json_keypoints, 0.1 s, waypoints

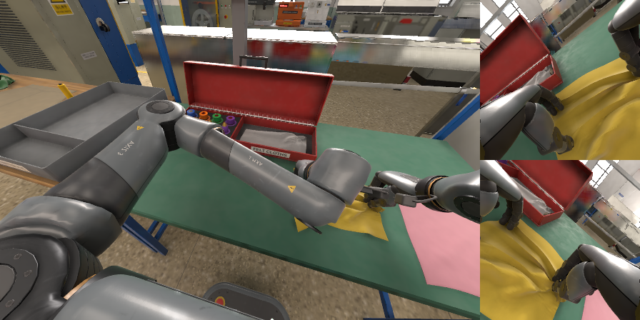R 434 -272 30, 0 1 -100, 100 8 0, 0, tips 18 38 123, 24 52 125, 6 49 125, -14 43 57. L 435 -101 21, 0 0 -100, -100 -10 0, 52, tips 17 -13 124, 27 -81 125, 6 -81 125, -13 -40 67. Base. Head 14 46. Camera 128 20 419, 68 17 -72, 25 -97 0
{"right": {"points": [434.3, -273.6, 149.6, 424.0, -273.2, 29.6, 443.9, -271.6, 29.6], "thumb": [17.8, 38.4, 122.8], "index": [23.9, 51.7, 125.3], "middle": [5.6, 48.6, 124.7], "ring": [-13.5, 42.7, 56.5]}, "left": {"points": [434.7, -101.1, 141.3, 398.8, -104.8, 21.3, 470.5, -97.7, 21.3], "thumb": [16.8, -12.7, 123.7], "index": [26.7, -81.1, 124.5], "middle": [5.6, -81.4, 124.8], "ring": [-13.1, -40.2, 67.1]}, "base": [0.0, 0.0, 0.000], "head": [0.249, 0.798]}

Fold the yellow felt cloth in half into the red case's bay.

{"right": {"points": [436.1, -272.5, 149.5, 423.9, -272.5, 29.7, 443.8, -270.9, 29.4], "thumb": [22.9, 75.3, 102.7], "index": [22.0, 30.1, 114.2], "middle": [5.6, 29.6, 111.7], "ring": [-13.3, 41.7, 57.3]}, "left": {"points": [430.8, -101.1, 137.9, 394.3, -104.7, 18.0, 466.9, -97.6, 17.9], "thumb": [16.8, -12.6, 123.6], "index": [26.6, -81.5, 124.6], "middle": [5.6, -81.1, 124.3], "ring": [-13.2, -40.4, 66.2]}, "base": [0.0, 0.0, 0.001], "head": [0.256, 0.794]}
